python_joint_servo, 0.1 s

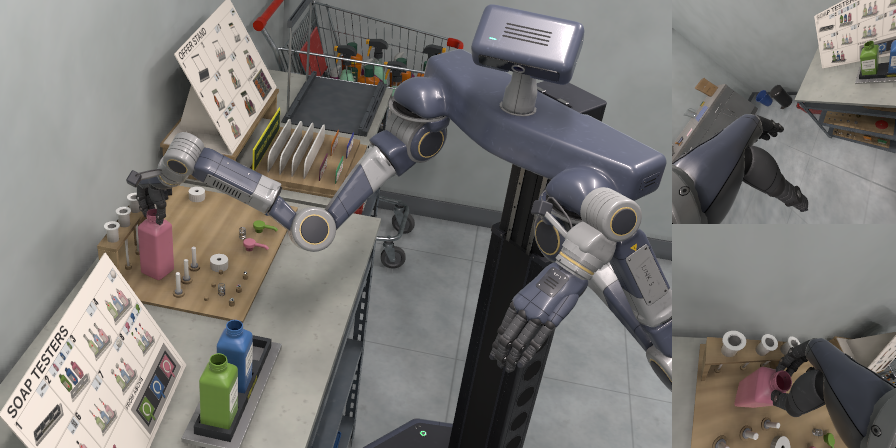R joints 5 61 41 65 -62 -84 38, 537 -535 170, 0 0 -100, 5 -100 0, 25, tips 15 26 124, 24 66 125, 6 66 125, -10 40 63, -21 39 57. L joints 80 81 -30 116 87 -115 26, 349 351 381, 0 0 -100, -100 0 0, 96, tips 15 12 123, 21 -106 124, 4 -106 125, -13 -107 122, -28 -104 102. Torso joints 635. Base. Camera 1238 943 1286, -52 -63 -57, -80 60 6
right.servo_j([0.095, 1.057, 0.710, 1.138, -1.081, -1.472, 0.663])
right.gripper.move(0.025)
right.move_thumb(0.015, 0.026, 0.124)
right.move_index(0.024, 0.066, 0.125)
right.move_middle(0.006, 0.066, 0.125)
right.move_ring(-0.010, 0.040, 0.063)
right.move_little(-0.021, 0.039, 0.057)
left.servo_j([1.391, 1.422, -0.532, 2.023, 1.526, -2.013, 0.452])
left.gripper.move(0.096)
left.move_thumb(0.015, 0.012, 0.123)
left.move_index(0.021, -0.106, 0.124)
left.move_middle(0.004, -0.106, 0.125)
left.move_ring(-0.013, -0.107, 0.122)
left.move_little(-0.028, -0.104, 0.102)
torso.move(0.635)
base.move(0.000, 0.000, 0.000)

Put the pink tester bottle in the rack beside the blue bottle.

right.gripper.move(0.010)
right.move_thumb(0.017, 0.047, 0.118)
right.move_index(0.022, 0.055, 0.122)
right.move_middle(0.006, 0.057, 0.121)
right.move_ring(-0.010, 0.040, 0.060)
right.move_little(-0.020, 0.040, 0.054)
